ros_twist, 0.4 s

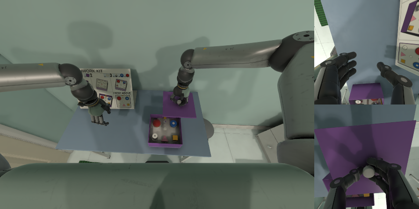R 531 -138 930, 0 -1 -100, -5 -100 1, 16, tips 0 -15 144, 23 9 144, 0 19 147, -23 9 144. L 417 300 937, 0 -1 -100, 98 -21 0, 49, tips 0 34 145, 23 -33 146, 0 -33 147, -23 -33 147. Base. Head 0 56. Camera 127 1 1502, 56 0 -83, 0 -100 0

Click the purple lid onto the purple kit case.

right_twist: {linear: {x: -0.173, y: 0.104, z: 0.001}, angular: {x: 0.00, y: 0.00, z: 0.00}}
right_gripper: {position: 0.002}
right_thumb: {thumb_x: 0.000, thumb_y: 0.000, thumb_z: 0.000}
right_index: {index_x: 0.000, index_y: 0.000, index_z: 0.000}
right_middle: {middle_x: 0.000, middle_y: 0.000, middle_z: 0.000}
right_ring: {ring_x: 0.000, ring_y: 0.000, ring_z: 0.000}
left_twist: {linear: {x: 0.000, y: 0.000, z: 0.000}, angular: {x: 0.00, y: 0.00, z: 0.00}}
left_gripper: {position: 0.050}
left_thumb: {thumb_x: 0.000, thumb_y: 0.000, thumb_z: 0.000}
left_index: {index_x: 0.000, index_y: 0.000, index_z: 0.000}
left_middle: {middle_x: 0.000, middle_y: 0.000, middle_z: 0.000}
left_ring: {ring_x: 0.000, ring_y: 0.000, ring_z: 0.000}
cmd_vel: {linear: {x: 0.000, y: 0.000}, angular: {z: 0.000}}
head: {pan: 0.00, tilt: 0.00}
